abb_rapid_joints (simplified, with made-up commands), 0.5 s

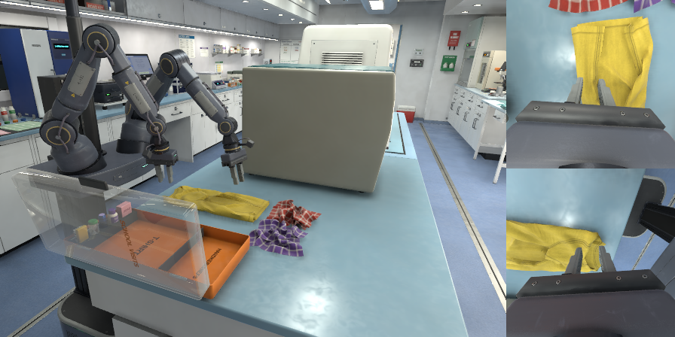R joints -42 44 -13 121 -6 23 116, 333 -7 109, 0 11 -99, -98 -20 -2, 31. L joints -29 59 -38 87 25 30 -23, 582 140 92, 23 -4 -97, -20 -98 0, 28. Torso joints 596. Base. Camera 1077 -946 579, -35 87 -34, 93 38 2
T_ROB_R: MoveAbsJ [-41.6,43.9,-13.1,121.3,-6.4,22.7,115.8], v10, fine, tool0;
T_ROB_R: g_MoveTo 31.1;
T_ROB_L: MoveAbsJ [-29.1,59.4,-37.5,87.4,24.7,30.2,-23.3], v10, fine, tool0;
T_ROB_L: g_MoveTo 28.3;
Set_torso [595.7];
Set_base [0.0,0.0,0.0];

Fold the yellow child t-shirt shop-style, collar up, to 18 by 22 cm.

T_ROB_R: MoveAbsJ [-43.0,44.3,-15.2,122.2,-1.4,21.0,122.3], v20, fine, tool0;
T_ROB_R: g_MoveTo 34.1;
T_ROB_L: MoveAbsJ [-32.2,63.6,-40.3,84.9,26.5,30.4,-15.2], v40, fine, tool0;
Set_base [0.1,0.0,0.0];
